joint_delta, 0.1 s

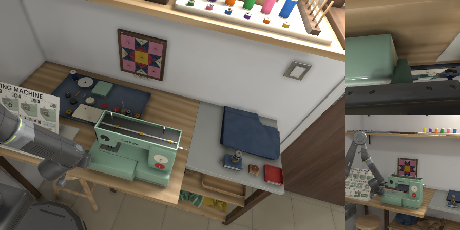R joints 57 37 112 82 33 -129, 364 -264 55, 65 -1 -76, 1 100 0, 0. Torso joints 440. Base. Camera -11 -621 892, 64 5 -77, 22 -97 12

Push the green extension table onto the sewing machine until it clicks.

R490473510479497531501
